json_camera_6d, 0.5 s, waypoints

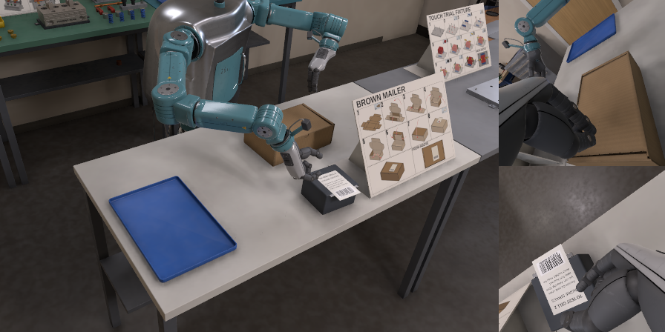R 191 -3 1299, 73 1 68, -8 99 7, 20, tips 15 23 125, 16 71 126, 6 44 74. L 218 -269 1603, -9 84 54, 41 -46 79, 0, tips 14 -41 124, 21 -50 126, 4 -49 125. Base. Camera 905, 6 -80 -60
{"right": {"position": [0.191, -0.003, 1.299], "rotation": [0.676, 0.104, -0.730, -0.081, 0.995, 0.067], "gripper": 0.020, "thumb": [0.015, 0.023, 0.125], "index": [0.016, 0.071, 0.126], "middle": [0.006, 0.044, 0.074]}, "left": {"position": [0.218, -0.269, 1.603], "rotation": [-0.908, -0.291, 0.302, 0.409, -0.458, 0.789], "gripper": 0.000, "thumb": [0.014, -0.041, 0.124], "index": [0.021, -0.050, 0.126], "middle": [0.004, -0.049, 0.125]}, "base": [0.000, 0.000, 0.000]}

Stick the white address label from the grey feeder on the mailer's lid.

{"right": {"position": [0.206, 0.048, 1.262], "rotation": [0.433, 0.269, -0.860, -0.127, 0.963, 0.238], "gripper": 0.019, "thumb": [0.015, 0.023, 0.125], "index": [0.015, 0.071, 0.125], "middle": [0.006, 0.044, 0.074]}, "left": {"position": [0.217, -0.269, 1.602], "rotation": [-0.906, -0.293, 0.306, 0.413, -0.456, 0.788], "gripper": 0.000, "thumb": [0.015, -0.043, 0.123], "index": [0.020, -0.048, 0.125], "middle": [0.004, -0.049, 0.125]}, "base": [0.000, 0.000, 0.000]}
